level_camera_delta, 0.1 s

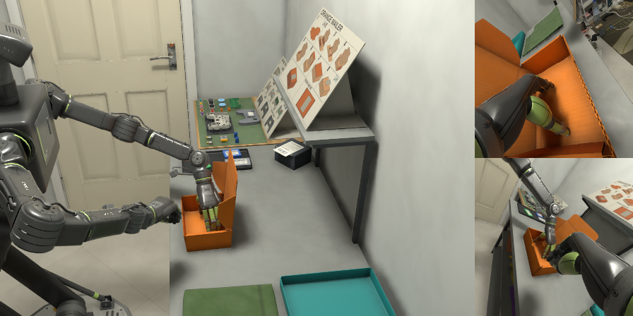R -231 918 1150, 17 92 36, 39 -40 83, 0, tips 13 49 122, 22 51 126, 4 52 125, -12 51 121, -27 53 109. L -126 1075 1345, 0 100 -2, -33 2 94, 96, tips 16 10 124, 21 -101 126, 5 -105 124, -12 -105 122, -28 -103 103. Base. Camera 1850, -1 52 86, 100 1 0

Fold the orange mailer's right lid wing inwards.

R501500500t505526485i497482492m501492496r500500500l500501500 L513503504501499500500t499499500i500498499m499502501r500500500l500501500 B500500500
